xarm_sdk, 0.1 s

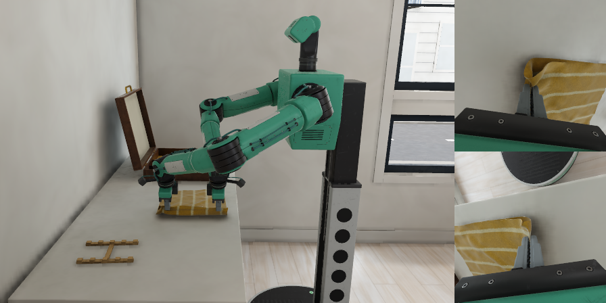R 409 131 49, -2 -36 -93, 0 93 -36, 2. L 616 130 51, 2 -36 -93, 1 -93 36, 3. Base. Camera 405 1667 686, -2 -97 -25, -100 1 2
right.set_servo_cartesian([408.6, 131.0, 49.2, -159.0, -0.8, 179.6])
right.set_gripper_position(19)
left.set_servo_cartesian([615.5, 130.3, 51.1, 159.1, -0.8, 0.8])
left.set_gripper_position(20)
base.move(0.0, 0.0, 0.0)

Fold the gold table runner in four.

right.set_servo_cartesian([407.8, 145.5, 34.9, -155.8, -0.9, 180.1])
right.set_gripper_position(43)
left.set_servo_cartesian([615.7, 146.3, 36.3, 155.6, -0.9, 0.9])
left.set_gripper_position(40)
base.move(0.0, 0.1, 0.0)
